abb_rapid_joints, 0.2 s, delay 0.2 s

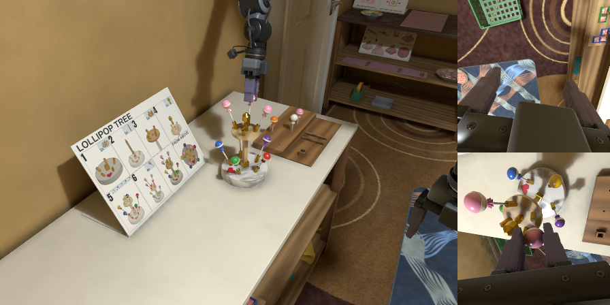R joints 24 86 -76 115 -21 -16 -12, 308 -401 265, 29 19 -94, -87 -35 -34, 29. L joints 18 2 2 84 7 -102 -9, 534 285 308, 0 0 -100, 0 -100 0, 94. Torso joints 739. Base. Camera 1113 354 814, -56 -60 -57, -73 68 1
T_ROB_R: MoveAbsJ [23.8,86.3,-76.1,114.7,-21.3,-16.1,-11.6], vmax, fine, tool0;
T_ROB_R: g_MoveTo 29.1;
T_ROB_L: MoveAbsJ [18.3,2.2,2.0,83.9,6.7,-102.4,-9.2], vmax, fine, tool0;
T_ROB_L: g_MoveTo 94.0;
Set_torso [739.0];
Set_base [0.0,0.0,0.0];

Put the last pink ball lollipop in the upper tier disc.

T_ROB_R: MoveAbsJ [23.8,88.1,-75.9,116.3,-21.4,-15.8,-11.2], vmax, fine, tool0;
T_ROB_R: g_MoveTo 39.9;
